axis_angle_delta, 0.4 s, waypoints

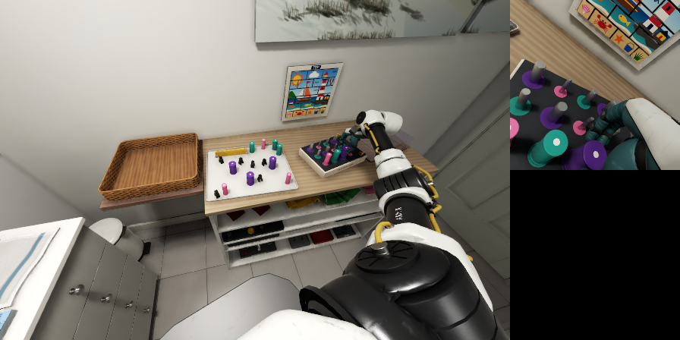R 433 -727 102, 0 0 -100, 95 -30 0, 30, tips 15 23 124, 24 67 125, 7 68 125, -10 43 56, -22 42 51. Base. Head -29 46. Camera 67 -46 640, 60 -33 -73, -48 -88 0

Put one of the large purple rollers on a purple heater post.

position: 0.7 2.3 3.5; rotation: -0.15 -0.37 0.92 0.9; gripper: 4.4; thumb: 0.0 -0.6 0.0; index: 0.0 0.9 0.0; middle: 0.0 0.9 0.0; ring: 0.0 -0.2 0.5; little: 0.0 -0.2 0.5
base: 0.0 0.0 0.0
